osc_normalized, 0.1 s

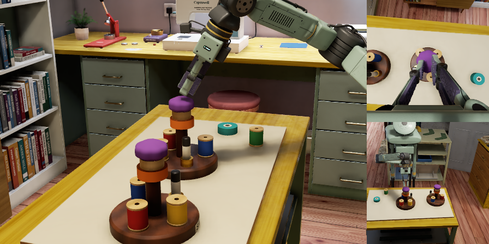R 793 -74 223, 49 -2 -87, -4 -100 0, 16. Base. Camera 562 1062 537, 20 -92 -33, -98 -20 -2

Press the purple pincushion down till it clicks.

[0.012, -0.002, -0.001, 0.002, 0.096, 0.001, 1.00, 0.000, 0.000, 0.000]
